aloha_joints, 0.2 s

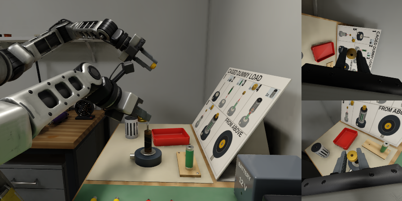R joints 75 38 -76 114 -133 53 42, 521 -11 148, 63 54 -56, 65 -76 0, 27. L joints 134 48 -123 106 -108 56 142, 577 235 279, 79 2 -62, 60 -21 77, 26. Torso joints 380. Camera 484 -568 319, 11 97 -22, 99 -11 -1
[2.345, 0.846, -2.141, 1.848, -1.893, 0.979, 2.487, 0.23, 1.315, 0.666, -1.330, 1.984, -2.324, 0.925, 0.740, 0.25, 0.380]

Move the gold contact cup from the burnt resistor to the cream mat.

[2.346, 0.846, -2.141, 1.849, -1.894, 0.979, 2.487, 0.00, 1.255, 0.782, -1.322, 2.139, -2.368, 0.923, 0.769, 0.16, 0.380]
